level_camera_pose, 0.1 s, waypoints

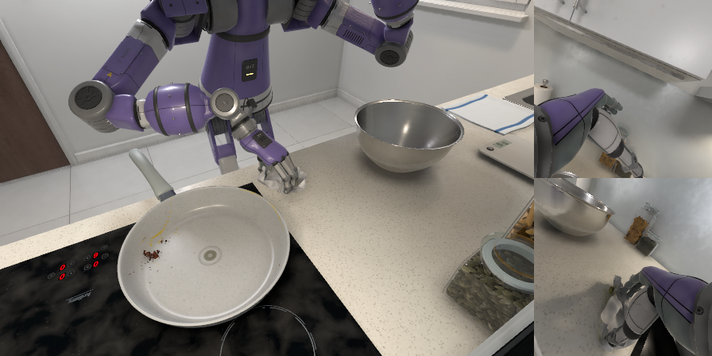R 15 471 573, 14 99 -2, 78 -12 -61, 74, tips 15 2 124, 21 91 125, 4 91 126, -12 92 122. L 307 55 631, -27 40 -88, -89 25 39, 96, tips 15 12 123, 21 -106 124, 4 -106 125, -13 -107 122. Camera 486, -2 63 77, 100 3 0
R504618393514599498578488439074t500500500i500500500m500500500r500500500 L577514408473540412411525539096t500500500i500500500m500500500r500500500

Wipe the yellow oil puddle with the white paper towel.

R504618393514599498579488440056t500510500i500488500m500490500r500490500
